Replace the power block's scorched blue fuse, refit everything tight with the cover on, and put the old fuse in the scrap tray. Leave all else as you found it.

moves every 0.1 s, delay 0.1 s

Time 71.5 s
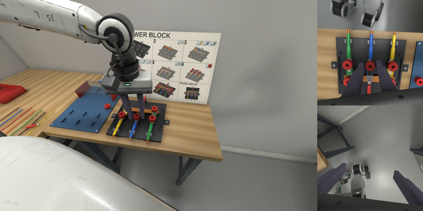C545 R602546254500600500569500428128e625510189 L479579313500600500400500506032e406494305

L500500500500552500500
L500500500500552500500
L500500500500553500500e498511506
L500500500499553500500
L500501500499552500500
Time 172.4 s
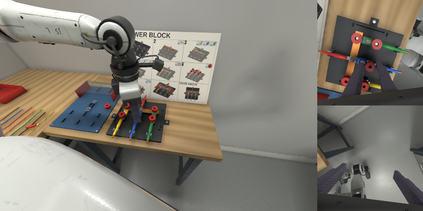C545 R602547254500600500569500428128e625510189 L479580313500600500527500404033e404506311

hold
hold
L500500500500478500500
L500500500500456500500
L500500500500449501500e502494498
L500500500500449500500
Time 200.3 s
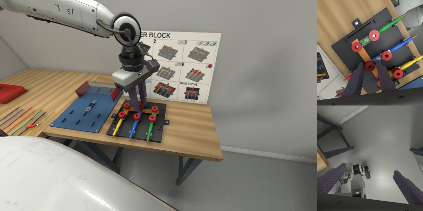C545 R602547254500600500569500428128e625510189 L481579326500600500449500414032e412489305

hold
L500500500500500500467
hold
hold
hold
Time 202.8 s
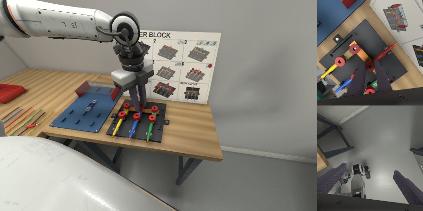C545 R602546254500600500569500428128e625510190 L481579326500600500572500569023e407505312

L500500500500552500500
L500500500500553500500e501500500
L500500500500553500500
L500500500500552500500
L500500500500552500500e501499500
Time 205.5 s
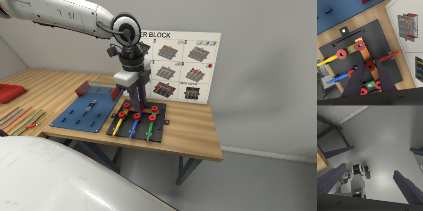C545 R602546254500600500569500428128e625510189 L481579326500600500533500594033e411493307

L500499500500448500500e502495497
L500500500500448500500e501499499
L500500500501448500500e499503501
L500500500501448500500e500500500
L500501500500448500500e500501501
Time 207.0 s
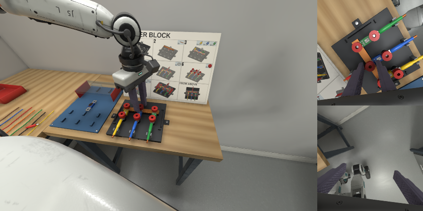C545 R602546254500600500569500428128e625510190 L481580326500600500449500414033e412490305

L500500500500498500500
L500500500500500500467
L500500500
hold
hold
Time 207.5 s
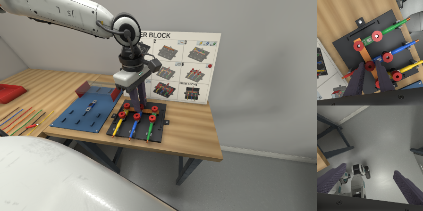C545 R602547254500600500569500428128e625510189 L481580326500600500453500412025e412490305

L500500500500504500500
L500500500500522500500e497508504
L500500500500542500500
L500500500500551500500
L500500500500552500500e496513507
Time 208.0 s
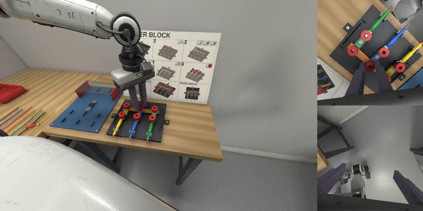C545 R602546254500600500569500428128e625510189 L481579326500600500420500440024e411493307

L500500500500552500500
L500500500500553500500
L500500500500553500500e497511505
L500500500500552500500
L500500500500552500500
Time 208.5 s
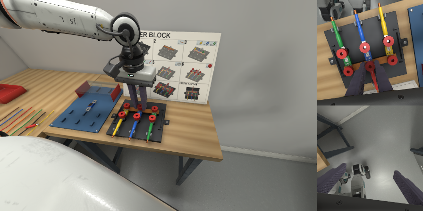C545 R602546254500600500569500428128e625510189 L481579326500600500407500536024e409499310

L500500500500552500500e498509504
L500500500500553500500
L500500500500553500500
L500500500500552500500
L500500500500552500500
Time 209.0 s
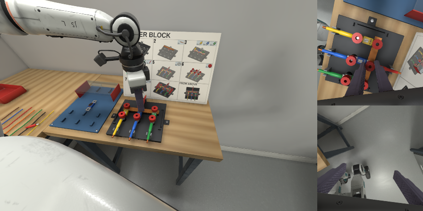C545 R602546254500600500569500428128e625510190 L481580326500600500480500598024e407503311

L500500500500553500500
L500500500500553500500
L500500500500552500500e501497499
L500500500500552500500
L500500500500553500500
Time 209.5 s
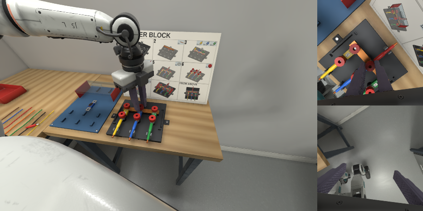C545 R602546254500600500569500428128e625510190 L481580326500600500572500569024e407504312

L500500500500553500500e501498499
L500500500500552500500
L500500500500552500500
L500500500500553500500e501501501
L500500500500553500500
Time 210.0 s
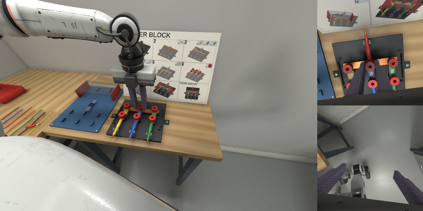C545 R602546254500600500569500428128e625510189 L481580326500600500597500476024e407504312

L500500500500552500500
L500500500500548500510
L500500500500530500509
L500500500500511500500
hold
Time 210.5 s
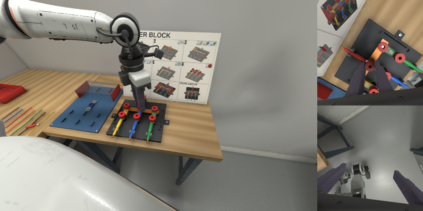C545 R602546254500600500569500428128e625510190 L481580326500600500553500415024e407505312

hold
hold
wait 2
L500500500500478500500
L500500500500456501500
L500500500500449501500
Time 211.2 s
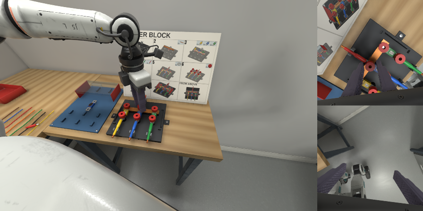C545 R602546254500600500569500428128e625510189 L481580326500600500564500423033e407505312

L500500500500449500500e501494497
L500500500500449500500
L500500500500449500500
L500500500500449500500e501493497
L500500499500449500500
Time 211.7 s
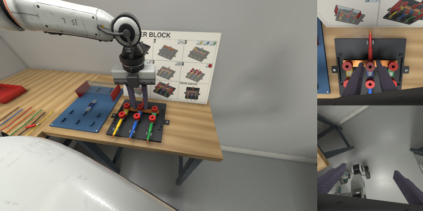C545 R602546254500600500569500428128e625510190 L481580326500600500600500510033e409499310

L500500500501449500500
L500500500501449500500
L500500500500449500500e502492496
L500500500500449500500
L500500500500449500500
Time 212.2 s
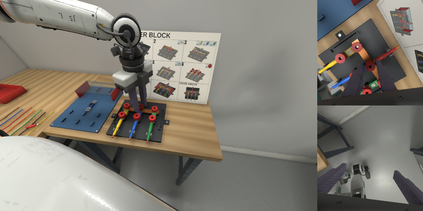C545 R602547254500600500569500428128e625510190 L481580326500600500547500588033e410495308

L500500500500449500500
L500500500500449500500e503493495
L500500500500449500500e499500499
L500500500501449500500e499500500
L500500500501449500500e499500500
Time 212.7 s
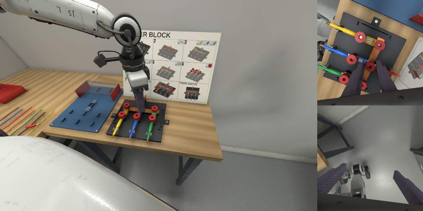C545 R602546254500600500569500428128e625510190 L481580326500600500453500588033e412490305

L500500500500449500500e500499500
L500500500500449500500e500501501
L500500500500449500500e501500500
L500500500500449500500e500501500
L500500500500449500500e501499499
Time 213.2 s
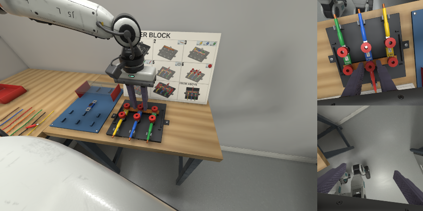C545 R602547254500600500569500428128e625510189 L481580326500600500401500510033e412490305

L500500500500453500500e500501501
L500500500500471500500
L500500500500490500500
L500500500
L500500500500500500467
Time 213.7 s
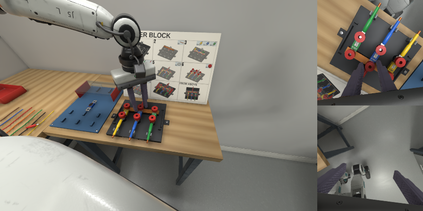C545 R602547254500600500569500428128e625510189 L481580326500600500415500447033e412490305

hold
hold
hold
hold
hold
L500500500500504501500
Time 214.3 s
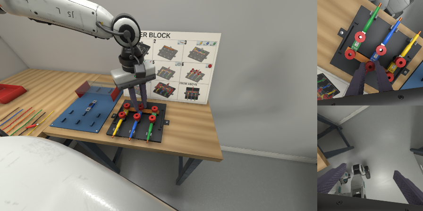C545 R602547254500600500569500428128e625510189 L481580326500600500415500447024e412490305

L500500500500523501500e498508505
L500500500500544500500
L500500500500553500500
L500500500500554500500
L500500500500554500500e496512506
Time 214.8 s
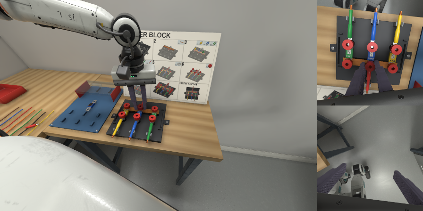C545 R602546254500600500569500428128e625510189 L481580326500600500400500500024e410494307

L500500500500555500500
L500500500500555500500
L500500500500554500500e498511505
L500500500500554500500
L500500500500555500500
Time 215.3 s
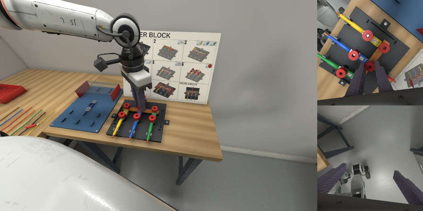C545 R602546254500600500569500428128e625510190 L481580326500600500450500587024e408500310

L500500500500555500500e499509504
L500500500500554500500
L500500500500554500500
L500500500500554500500e501499500
L500500500500555500500
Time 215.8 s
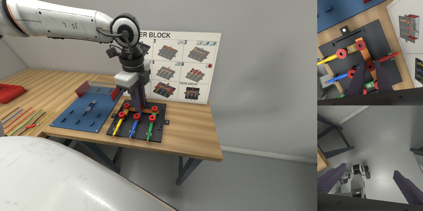C545 R602546254500600500569500428128e625510189 L481580326500600500550500587024e407504312

L500500500500555500500
L500500500500554500500e501499500
L500500500500554500500
L500500500500555500500
L500500500500551500500e501498499
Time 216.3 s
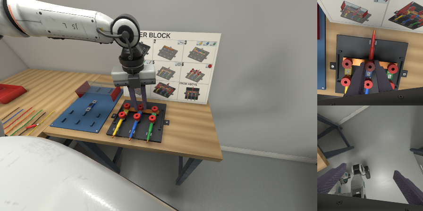C545 R602547254500600500569500428128e625510190 L481580326500600500600500501024e407504312

L500500500500532500500
L500500500500512500500
hold
hold
L500500500500502500510
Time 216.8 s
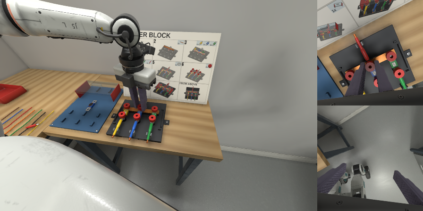C545 R602547254500600500569500428128e625510189 L481580326500600500589500455024e407503312

hold
hold
hold
hold
hold
L500495500
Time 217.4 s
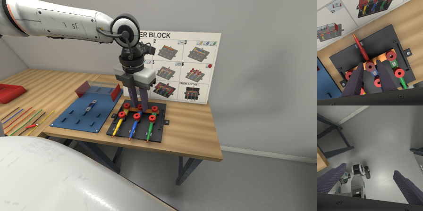C545 R602547254500600500569500428128e625510190 L481580326500600500588500453034e407504312

L499489500500499500500
L494485503500494500500
L485485508499487500500
L473489516500475500500
L463493522500464501500
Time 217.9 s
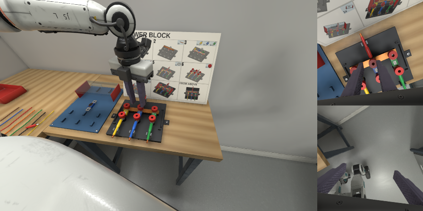C545 R602547254500600500569500428128e625510190 L478574328500600500593500462034e404503309

L457495524500459501500
L455494526500457500503e474517486
L454494526500457500500e477518487
L454495526500457501500e481514488
L454494527500457501500e486511490
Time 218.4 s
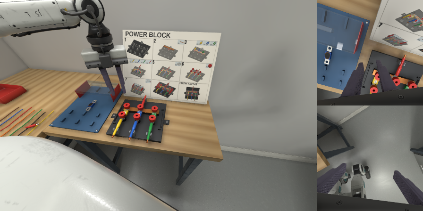C545 R602546254500600500569500428128e625510189 L454570341501600500593499538034e390510301

L454494527500457501500e489510492
L455494526500457501500e492508494
L458494525501459502500e495505496
L466495520501468502500
L477496514501478501500
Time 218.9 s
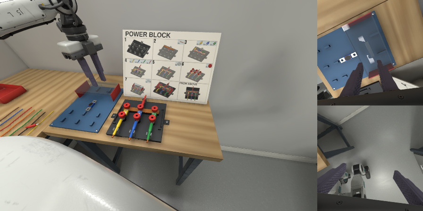C545 R602546254500600500569500428128e625510190 L429567355501600499535500594037e384515297

L488498508501489501500
L496500502500497501500
L500500500
hold
L501501501
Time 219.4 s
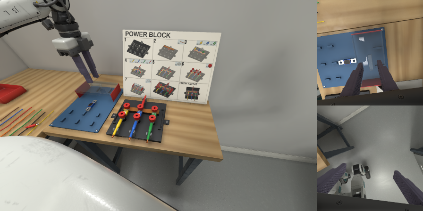C545 R602546254500600500569500428128e625510190 L423566359500600500515500599037e384515297

L501504502
L501509502
L501514502
L501517501
L500515501
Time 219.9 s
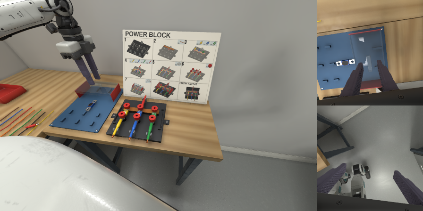C545 R602546254500600500569500428128e625510190 L423570360500600500515500599037e384516297

L500511500
L500506500
hold
hold
L500499500500500500463
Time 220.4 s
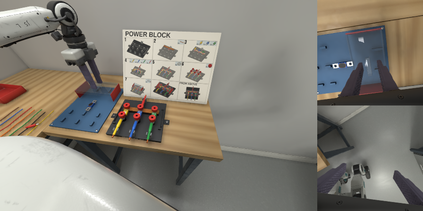C545 R602546254500600500569500428128e625510190 L423575360500600500515500599037e384517297

hold
hold
hold
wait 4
L500498500
L500496500
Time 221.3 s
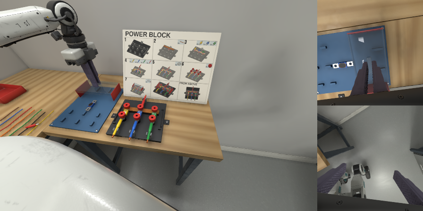C545 R602546254500600500569500428128e625510190 L423575360500600500515500599011e384517297

L500492500
L500489499
L502485492
L505483483
L510485468
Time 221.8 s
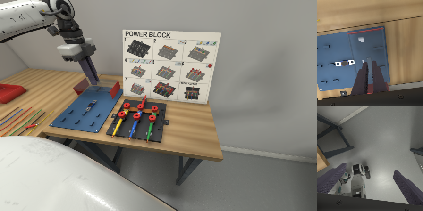C545 R602546254500600500569500428128e625510189 L424570358500600500515500599011e384516296

L514487455
L515488447
L516489445
L516491447
L515494451
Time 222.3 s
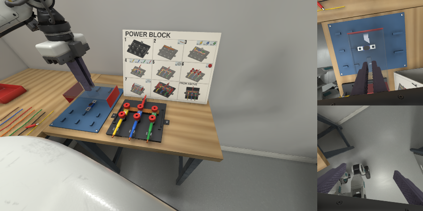C545 R602546254500600500569500428128e625510190 L431563335499600501515499599011e377524290

L517496464
L521498480
L534499492e511471510
L547500499
L556500502
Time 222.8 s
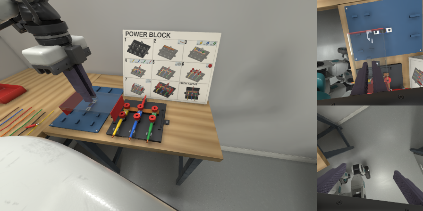C545 R602546254500600500569500428128e625510190 L443561318499600500515500599011e379519291

L558499502
L557499502e543461519
L553500502e543471518
L540505502
L525510501
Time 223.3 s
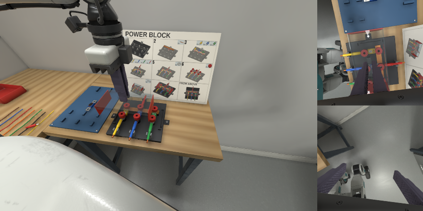C545 R602546254500600500569500428128e625510190 L473561319499600500515501599011e401494301

L511513501
L503513501
L500509500
L500505500
hold
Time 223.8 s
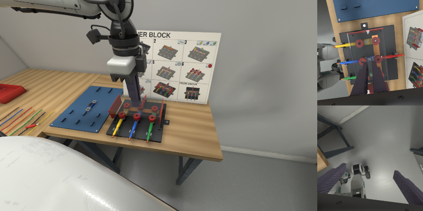C545 R602546254500600500569500428128e625510189 L480567319500600500515500599011e407493304

hold
hold
L500501500
L500504501
L500507500
L500509500
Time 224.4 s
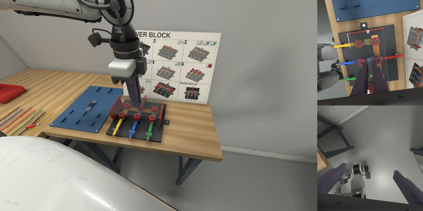C545 R602546254500600500569500428128e625510190 L480569320500600500515500599011e407493305

L500509500
L500507500
L500506500501500500500
L500505500
L500504500
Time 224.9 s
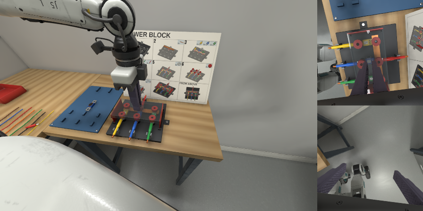C545 R602546254500600500569500428128e625510190 L480573320500600500515500599011e407494305

L500505500
L500507500
L500509500
L500511500
L500513500
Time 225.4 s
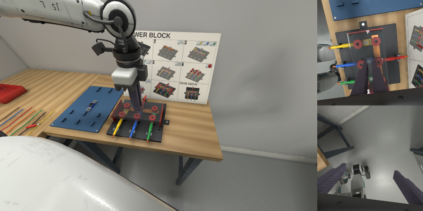C545 R602547254500600500569500428128e625510190 L480574320500600501515499599011e407494306

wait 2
L500508500
L500504500
L500501500
L500499500
L500498500
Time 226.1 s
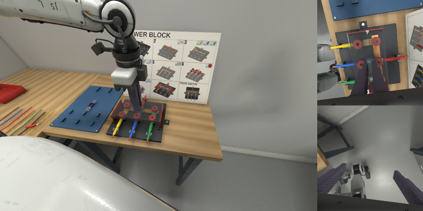C545 R602546254500600500569500428128e625510190 L480574320500600501515499599011e407494305

Le499503502
hold
hold
L500500500500500500500
hold
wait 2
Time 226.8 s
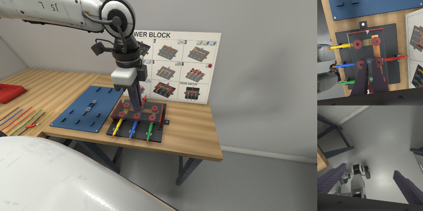C545 R602546254500600500569500428128e625510190 L480574320500600501515499599011e407495306

L500500500500500500527
hold
hold
hold
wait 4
L500498500
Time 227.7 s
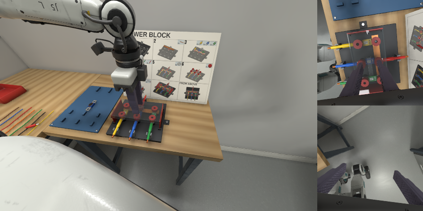C545 R602546254500600500569500428128e625510190 L480574320500600501515499599038e407495306

L500495500
L500492500
L499491500499501500500
L494490501500504501500
L487490503501509503500
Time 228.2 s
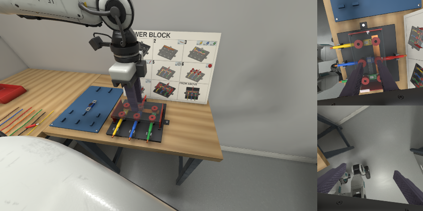C545 R602546254500600500569500428128e625510190 L479570320500600500517500599038e406494305

L474497506502518506500
L462505510503527508497
L454510512504533510500
L450510514506536510500e467529489
L450509515508537509500e461539484
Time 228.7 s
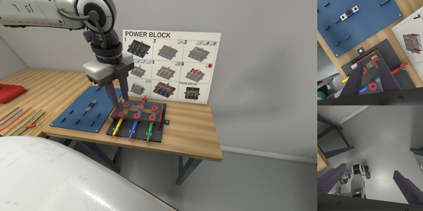C545 R602546254500600500569500428128e625510189 L460571325489599509559499581035e397500302

L451510515509536509500e459549479
L455509514510533507500
L461508513509530505500
L464507512509530504500
L465507512510530503497e487583457
